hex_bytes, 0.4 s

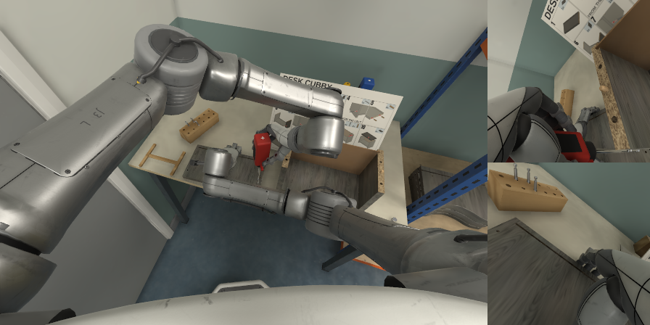R -67 762 478, -1 100 -3, 26 3 96, 104, tips 6 -37 116, 25 137 117, 7 136 118, -12 136 115. L 62 560 403, -51 85 -11, 20 -1 -98, 35, tips 14 -23 134, 24 -74 135, 6 -75 136, -11 -76 131. Base. Head -5 56. Camera 1568, 0 83 56, 100 0 0

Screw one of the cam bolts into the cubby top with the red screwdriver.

80080080080080080000080080080080080080080080080080080080084683888A7FA81B803CDB800800800800800800800800800800800800800800800800800
